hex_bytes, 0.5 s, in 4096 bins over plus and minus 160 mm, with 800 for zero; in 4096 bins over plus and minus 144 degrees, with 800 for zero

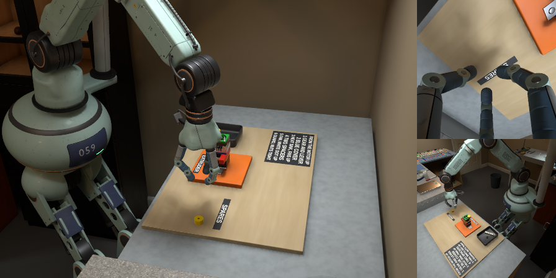R -34 602 889, 0 100 1, 99 0 10, 32, tips 0 -24 147, 21 12 147, -21 12 146. Base. Camera 717, -1 49 87, 100 3 0

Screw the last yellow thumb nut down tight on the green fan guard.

5F573EA597FE7FE54EC55800800800800800800800800800800800800
